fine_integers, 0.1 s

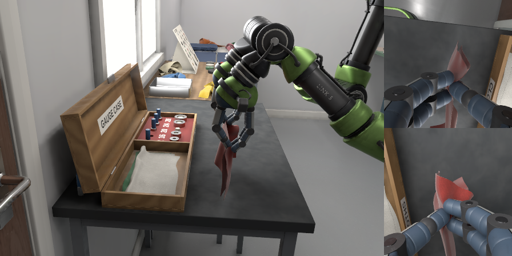R 506 -80 155, -2 0 -100, -100 0 2, 0, tips 0 -7 146, 12 4 146, -12 5 147. L 503 91 154, -1 0 -100, 100 1 -1, 0, tips 0 10 147, 12 -2 147, -12 -2 147. Base. Camera 570 798 464, 4 -93 -36, -100 -5 3
50638,-7956,15455,22145,-22097,-213,0,0,-702,14632,1151,388,14615,-1151,491,14713,50281,9095,15384,-22072,-22239,134,0,0,982,14686,1151,-225,14739,-1152,-207,14745,0,0,0

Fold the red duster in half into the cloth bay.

50661,-8112,15440,22151,-22114,-246,0,0,349,14182,1152,-162,14379,-1152,-412,14312,50300,8989,15387,-22050,-22222,98,0,0,-278,14168,1152,644,14349,-1151,687,14347,-9,694,1
